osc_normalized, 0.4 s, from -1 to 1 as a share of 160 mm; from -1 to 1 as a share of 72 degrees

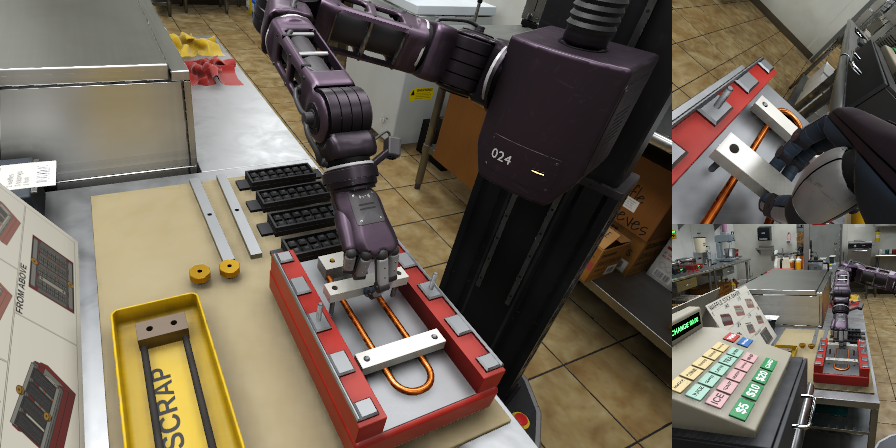R 447 -20 97, 1 4 -100, 35 94 4, 15, tips 13 25 104, 19 53 105, 6 53 105, -8 35 47, -18 35 43. Base. Camera 797 207 484, -62 -51 -60, -70 71 11

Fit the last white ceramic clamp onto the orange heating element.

[0.000, 0.003, -0.064, 0.004, 0.007, 0.000, 0.99, 0.000, 0.000, 0.000, 0.000, 0.000, 0.000, 0.000, 0.000, 0.000, 0.000, 0.000, 0.000, 0.000, 0.000, 0.000, 0.000, 0.000, 0.000]
